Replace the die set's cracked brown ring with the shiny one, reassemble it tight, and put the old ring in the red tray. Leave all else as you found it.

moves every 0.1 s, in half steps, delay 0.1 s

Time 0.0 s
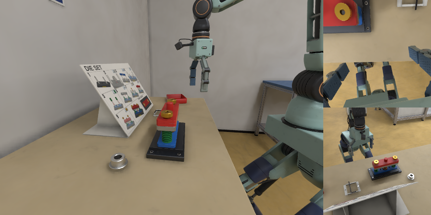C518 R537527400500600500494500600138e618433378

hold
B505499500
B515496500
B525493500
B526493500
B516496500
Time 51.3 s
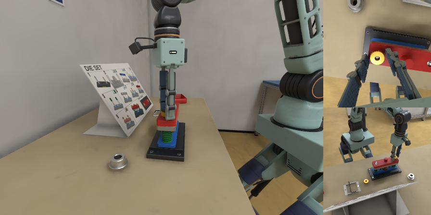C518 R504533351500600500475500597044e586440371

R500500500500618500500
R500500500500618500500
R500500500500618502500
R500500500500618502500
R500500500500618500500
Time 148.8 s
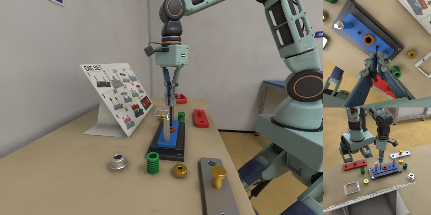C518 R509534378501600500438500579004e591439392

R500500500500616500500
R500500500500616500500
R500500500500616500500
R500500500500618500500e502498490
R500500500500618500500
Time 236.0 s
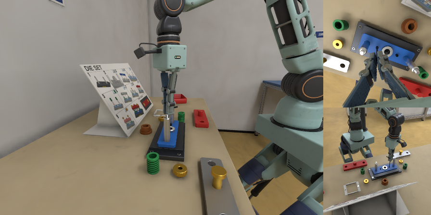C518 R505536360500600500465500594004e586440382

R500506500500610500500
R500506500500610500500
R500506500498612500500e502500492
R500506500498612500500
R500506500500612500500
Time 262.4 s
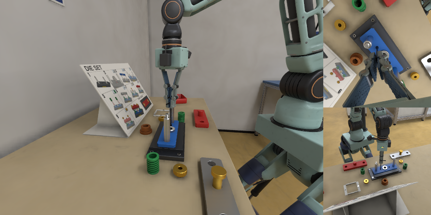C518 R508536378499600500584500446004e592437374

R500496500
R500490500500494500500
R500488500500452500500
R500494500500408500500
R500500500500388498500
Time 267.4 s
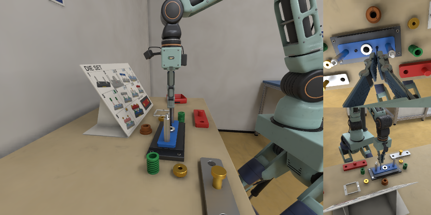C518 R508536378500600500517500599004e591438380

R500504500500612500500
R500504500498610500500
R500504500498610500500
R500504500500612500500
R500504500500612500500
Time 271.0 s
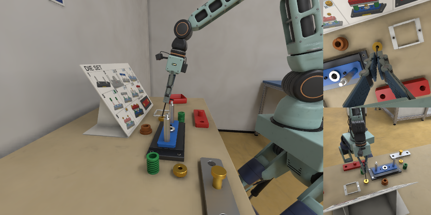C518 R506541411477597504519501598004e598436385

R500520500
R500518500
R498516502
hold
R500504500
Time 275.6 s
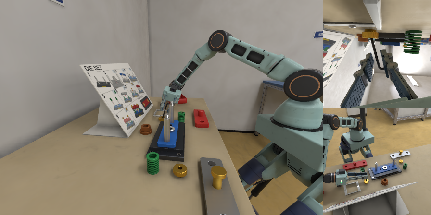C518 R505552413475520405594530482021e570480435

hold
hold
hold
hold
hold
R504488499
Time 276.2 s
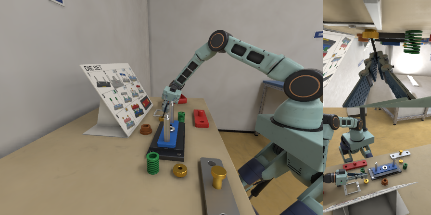C518 R505552413475520405594530482004e570480435

R508474500500500498500
R511466498504502491500
R510466500509502479500
R506466510517506461500
R502472521525512444500
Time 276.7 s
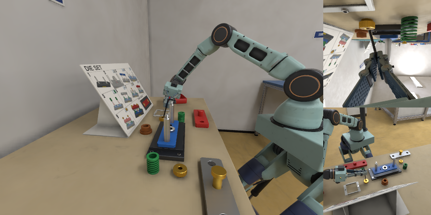C518 R507546412476525406595523481004e572473431

R493482533528516439500
R484490546528520437500
R481496551530526439500
R480498553531530441500
R480498553533532444500
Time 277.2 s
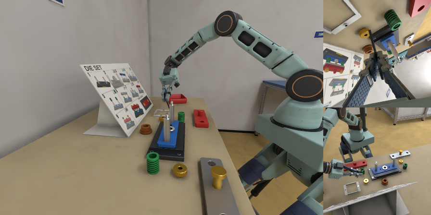C518 R505541422485558420590475465004e570464420

R480502553534534446500
R483506550535538450500
R484510544539542453500
R486520536540544456500
R490528528542544458500
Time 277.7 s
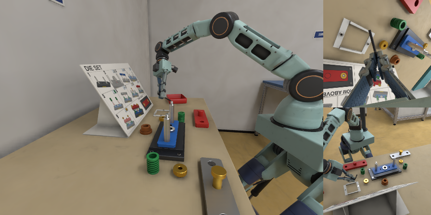C518 R500542436498585447553456428004e563467413

R493536523543546462500
R497542516544546467500
R498550508545548471500
R499550504544544477500
R502538502534534483500
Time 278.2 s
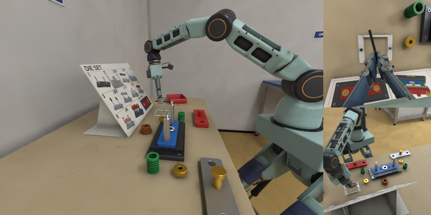C518 R498552442514597481502481402004e554470398

R502526500523522491500
R502514500511510496500
R500504500504502499500
R500500500
hold
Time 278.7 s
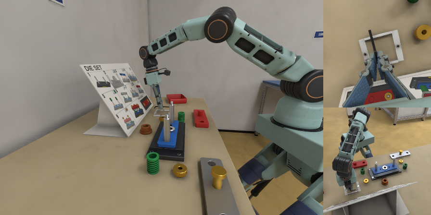C518 R498558442520598497483500402004e551472390

R500502500
R498512498
R498522498500502498500
R500524498
R500520498
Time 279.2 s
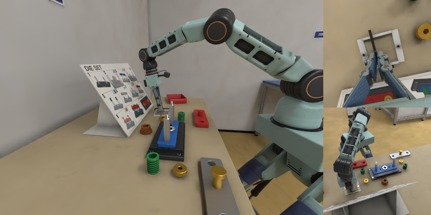C518 R498561442521598497482501402004e550473390

R500512498
hold
hold
R500504500500500500512
hold
hold
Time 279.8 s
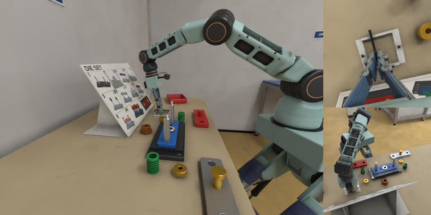C518 R498563442521598497482501402005e550473390

hold
hold
hold
R500500500
R498488500
R498474498498488502500
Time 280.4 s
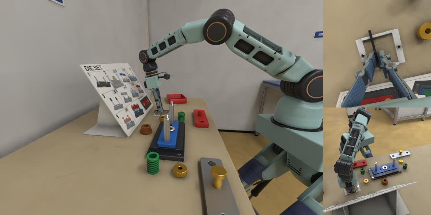C518 R498562442521598497482501402017e550473390

R501462494495468505500
R515460479490446508500
R533466454489426512500
R548472433489412514534
R558474423489408514500
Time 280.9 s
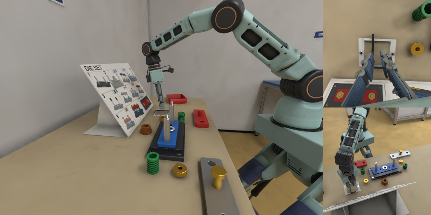C518 R501554437516599498520495402018e558462386

R560478421491406512500
R560478423494406511500
R555480428496412509500
R546482438496426507500
R535488454499444506500
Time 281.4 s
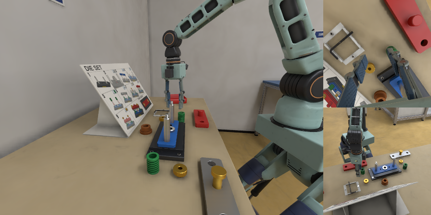C518 R517548416503600500588497453052e585441379

R523492470499464504500
R514496485498482502500
hold
R500500498500498498500
R498500500500500498500
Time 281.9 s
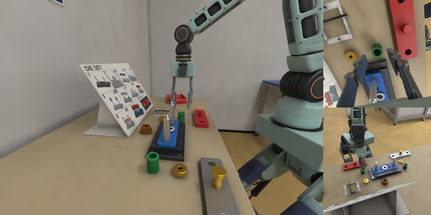C518 R523546408499600500598501482052e595436378

hold
hold
hold
R502510500
R502522500
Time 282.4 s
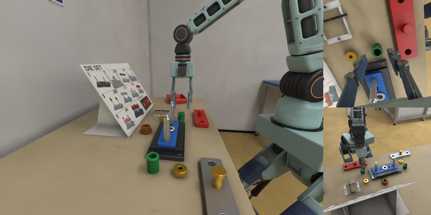C518 R523546408500600500598500482052e594436378

R502536500
R500544500
R500536500
R500522500
hold
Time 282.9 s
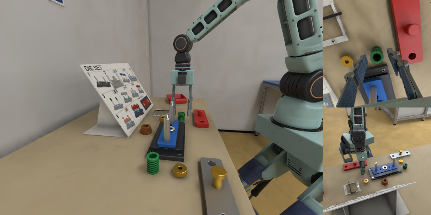C518 R523555408500600500598500482052e590438378

R500502500
R500500500
R500500500500500500460
R500500500500500500460
R500500500500500500460
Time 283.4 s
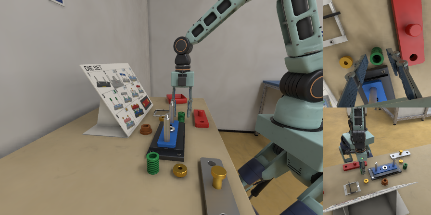C518 R523556408500600500598500482050e590438378

R500500500500500500460
hold
hold
hold
hold
R500488500500498500500
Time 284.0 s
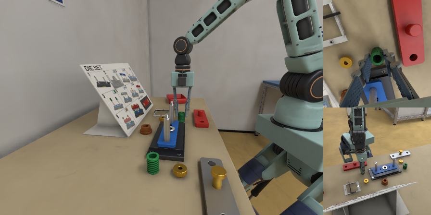C518 R523556408500600500598500482030e590438378

R500474500500490500500
R500454500500472500500
R500438500500452500500
R497420495500432500500
R493412486500418500500
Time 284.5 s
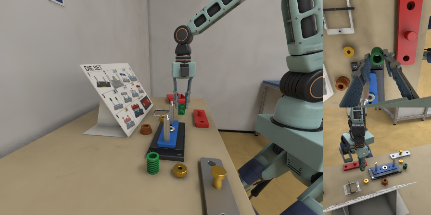C518 R523545408500600500600500510030e595436379

R482414469500410498500
R471422453500406498500
R461440436500410498500
R457452427498416500500
R461468434498428500500
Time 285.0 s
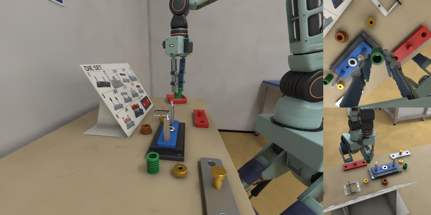C518 R516524396500600501559499581030e600435378

R468480448498438500500
R482498469500456500500
R493510486500472502500
R499510496498486502500
hold
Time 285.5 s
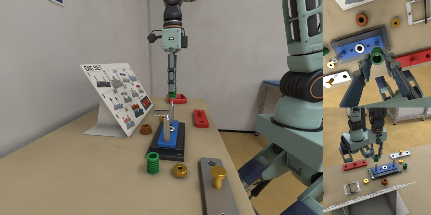C518 R510522387500600500518500598030e596436376

hold
hold
R500512500
R500526500
R500538500
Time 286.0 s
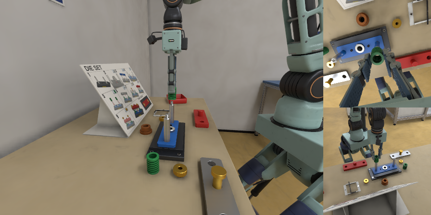C518 R510524387500600499518501598030e595436376

R500546500
R500560500502500500500
R502570498
R500570498
R500560500
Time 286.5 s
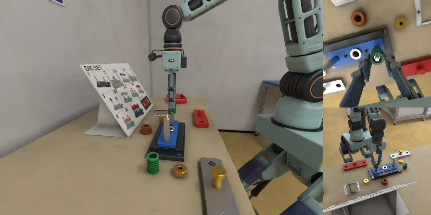C518 R510540387500600500518500598030e592437376

R502540500
R502522500
R502508500
hold
hold
R502502498498500500522
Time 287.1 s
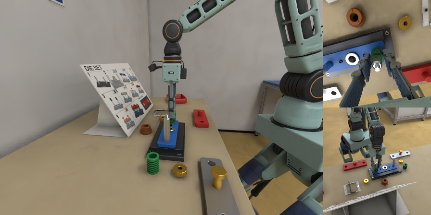C518 R510547387500600500518500598030e588439376

hold
hold
R498500502
hold
hold
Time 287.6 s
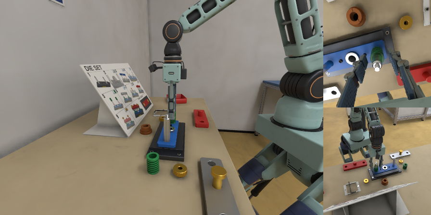C518 R510548387500600500518500598053e588439376

R500492500
R500478500
R500452500502494500500
R500424498502486500500
R496410483500470500500
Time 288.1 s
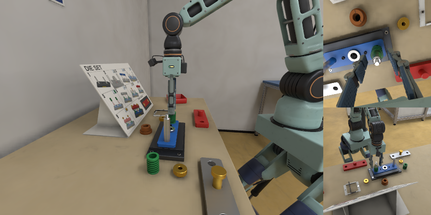C518 R510540387500600500514500599053e590438376

R489416459498450498500
R480444432500442498500
R473482408500444500500
R470510395500450498500
R468520393500452498500
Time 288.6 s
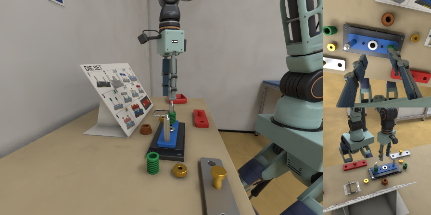C518 R505526370500600500469500595053e592437374

R470522395500454500500
R472522396498454502500
R470524395498452502500
R471528399498452502500
R476542415500452502500
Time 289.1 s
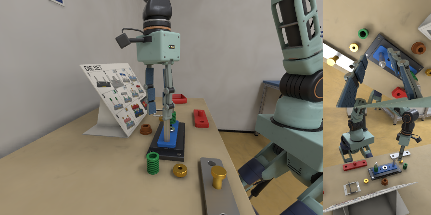C518 R497532342500600500431500572053e580443367

R482562435500450500500
R488564461498458500500
R495550485498474502500
R498526498498488502500
R500510500500496502500
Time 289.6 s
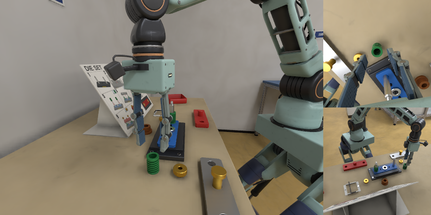C518 R493545329500600500410500544053e571451362

hold
hold
hold
R500510500
R500522500
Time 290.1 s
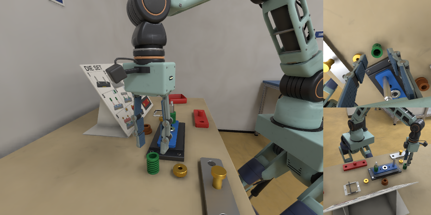C518 R493546329500600500410500543053e571451362

R500538500
R500544500
R500536500
R500520500
R500508500
